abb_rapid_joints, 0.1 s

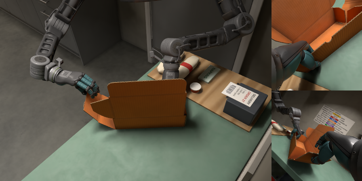R joints 2 44 2 99 112 -64 -71, 508 -278 946, 28 55 -78, 34 71 62, 40, tips 15 19 124, 21 74 125, 4 74 125, -13 75 122. L joints 38 26 -66 109 18 -81 58, 480 16 837, -5 0 -100, -98 18 5, 0, tips 16 -36 124, 21 -49 125, 5 -48 123, -13 -47 122. Torso joints 355. Base. Camera 1120 -81 1608, -67 -3 -74, 5 100 -8
T_ROB_R: MoveAbsJ [2.5,43.8,1.8,98.6,112.5,-63.7,-71.3], vmax, fine, tool0;
T_ROB_R: g_MoveTo 40.2;
T_ROB_R: Set_thumb [15.3,18.7,124.5];
T_ROB_R: Set_index [21.1,74.1,125.3];
T_ROB_R: Set_middle [3.8,73.9,125.4];
T_ROB_R: Set_ring [-12.8,74.8,121.7];
T_ROB_L: MoveAbsJ [38.4,26.3,-65.6,108.6,17.5,-80.5,57.8], vmax, fine, tool0;
T_ROB_L: g_MoveTo 0.0;
T_ROB_L: Set_thumb [15.7,-36.5,124.4];
T_ROB_L: Set_index [21.0,-48.7,125.1];
T_ROB_L: Set_middle [5.1,-47.7,122.8];
T_ROB_L: Set_ring [-12.5,-47.1,121.9];
Set_torso [354.7];
Set_base [0.0,0.0,0.0];

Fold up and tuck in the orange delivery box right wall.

T_ROB_R: MoveAbsJ [6.3,43.6,-1.2,99.3,111.8,-64.8,-69.1], vmax, fine, tool0;
T_ROB_R: g_MoveTo 38.3;
T_ROB_R: Set_thumb [15.4,20.4,124.3];
T_ROB_R: Set_index [21.4,73.9,125.9];
T_ROB_R: Set_middle [3.8,74.5,125.5];
T_ROB_R: Set_ring [-12.8,74.6,121.7];
T_ROB_L: MoveAbsJ [38.0,26.3,-66.2,107.9,17.2,-80.2,57.8], vmax, fine, tool0;
T_ROB_L: Set_thumb [19.6,-72.2,106.3];
T_ROB_L: Set_index [18.5,-27.9,114.3];
T_ROB_L: Set_middle [4.3,-43.5,120.0];
T_ROB_L: Set_ring [-12.5,-47.4,121.1];
